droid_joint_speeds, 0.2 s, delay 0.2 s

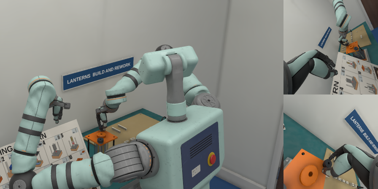R joints 124 49 -102 120 -136 96 -89, 476 -75 173, 0 0 -100, 94 -35 0, 18, tips 13 18 104, 12 61 105, 5 36 62. L joints 60 52 8 123 139 -132 59, 426 200 324, 10 -14 -98, -58 80 -17, 9, tips 13 -29 105, 18 -50 105, 4 -50 106. Torso joints 202. Base. Camera -573 1013 957, 57 -73 -39, -78 -63 5

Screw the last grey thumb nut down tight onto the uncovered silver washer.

[-0.03, 0.06, 0.02, 0.03, 0.03, -0.11, -0.09, 0.77, 0.000, 0.000, 0.000, 0.000, 0.000, 0.000, 0.000, 0.000, 0.000, 0.00, 0.00, 0.00, 0.00, 0.00, 0.00, 0.00, 0.90, 0.000, 0.000, 0.000, 0.000, 0.000, 0.000, 0.000, 0.000, 0.000, 0.000, 0.000, 0.000, 0.00]
